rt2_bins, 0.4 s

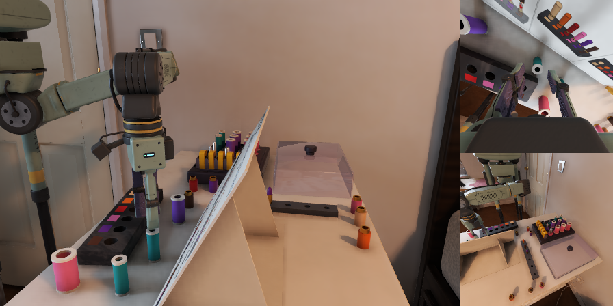R 677 -262 97, 0 0 -100, 54 -84 0, 43. Base. Camera 925 -797 377, -18 94 -28, 98 18 -1

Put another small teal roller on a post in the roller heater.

0 130 127 101 127 127 128 163 128 128 128
